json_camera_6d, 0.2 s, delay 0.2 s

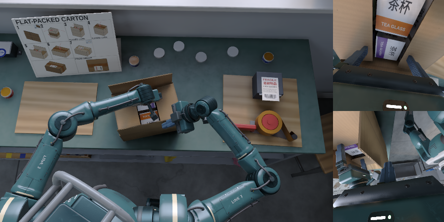R -3 56 1082, -66 35 67, 20 94 -28, 0. L -94 -45 1219, -7 7 99, -98 20 -9, 109. Base. Camera 1265, 0 -30 -95
{"right": {"position": [-0.003, 0.056, 1.082], "rotation": [0.727, 0.050, 0.685, 0.203, 0.937, -0.284], "gripper": 0.000}, "left": {"position": [-0.094, -0.045, 1.219], "rotation": [0.207, 0.977, -0.052, -0.976, 0.202, -0.085], "gripper": 0.109}, "base": [0.000, 0.000, 0.000]}

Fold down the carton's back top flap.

{"right": {"position": [-0.014, 0.021, 1.124], "rotation": [0.725, 0.057, 0.687, 0.198, 0.937, -0.287], "gripper": 0.000}, "left": {"position": [-0.093, -0.046, 1.221], "rotation": [0.208, 0.977, -0.053, -0.976, 0.203, -0.082], "gripper": 0.110}, "base": [0.000, 0.000, 0.000]}
